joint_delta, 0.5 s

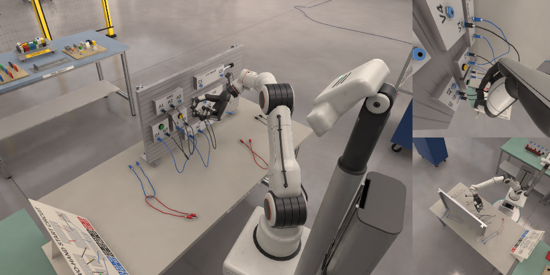R joints 53 36 78 21 106 36, 628 -313 325, 68 73 5, -4 11 -99, 0, tips 25 51 155, 27 78 157, 9 64 89, -15 61 79, -31 60 72. Torso joints 531. Base. Camera -31 654 1093, 40 -67 -63, -85 -52 1

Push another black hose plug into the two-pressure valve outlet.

R472546417512498574501t501510495i501491495m500500500r500500500l501500500 B500500500
